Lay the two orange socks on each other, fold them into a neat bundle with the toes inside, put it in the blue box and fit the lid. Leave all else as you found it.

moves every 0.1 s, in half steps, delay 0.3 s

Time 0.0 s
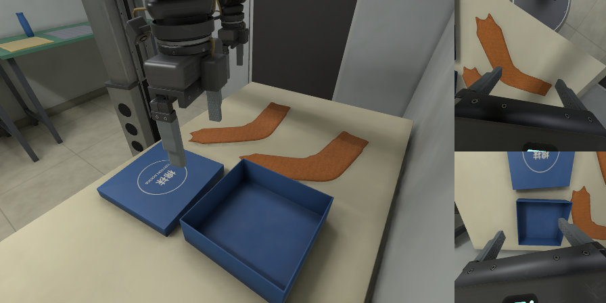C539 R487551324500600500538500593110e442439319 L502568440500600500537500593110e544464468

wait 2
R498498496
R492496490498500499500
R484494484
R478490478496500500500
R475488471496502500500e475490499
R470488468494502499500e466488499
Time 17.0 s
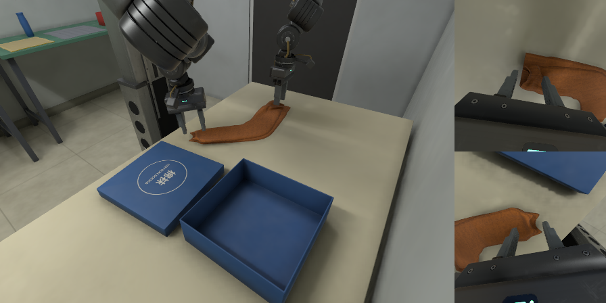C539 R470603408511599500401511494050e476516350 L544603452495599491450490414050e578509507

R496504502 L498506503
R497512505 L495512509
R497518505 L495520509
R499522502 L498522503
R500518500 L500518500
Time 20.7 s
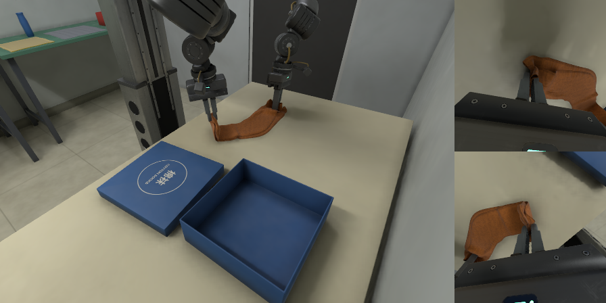C539 R486593412508600501402508481007e488503354 L540607448487597478451475417006e575514514

R583538521500478504500e513522538 L500494500480500511500
R570548518501482503500e506534536 L500494500480500511500
R556548515499486502500 L500494500481500512500
R545548510500490500500 L497496501482500510500
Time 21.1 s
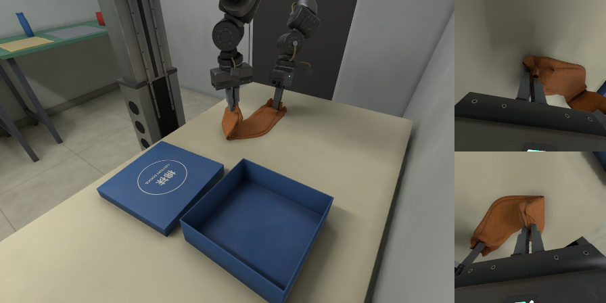C539 R505591417502600500408502461006e497496364 L540606448479591464454458422006e574514526

R538544511500492500508 L498496499485500510500
R533532510501494498500 L500498500490500506490
R528518512501496494527
R526508511503500490500
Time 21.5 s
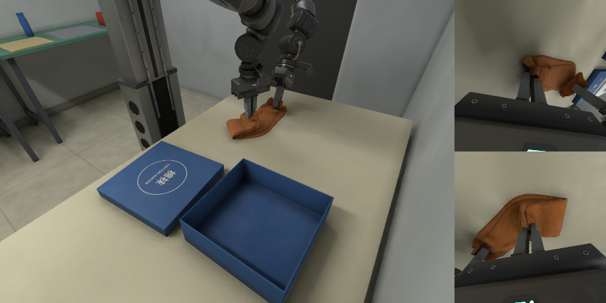C539 R515599420500600500411500454006e498500370 L540605448473585454457447427006e572514532

R525502513507500488500
R534500518510500483500 L497500501
R539496521512500479500
R533476519509500480500
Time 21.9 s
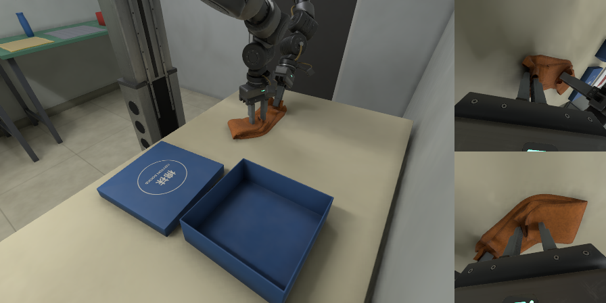C539 R522604422503600501413503451034e499503373 L541605448471582450458443430005e572514534

R522452513508500486500
R510438506
R504442500e511456486
R500462500
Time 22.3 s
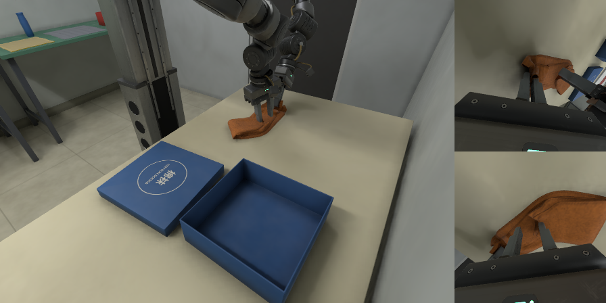C539 R528603426515599508414517452034e497503371 L540605448471582451458443429005e572515534

R500486500500500500500
hold
hold
hold
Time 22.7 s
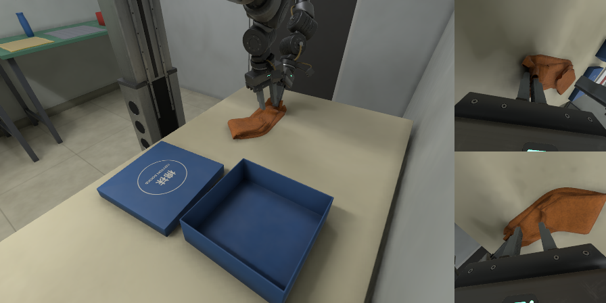C539 R530592427518598510415521452034e499496368 L540605448471582451458443429005e572514534

R488498486500510500505
R473496470501520503512 L498496499
R460494453501530505500 L491480488505504496500
R456494444501536505508 L480462474510508492500
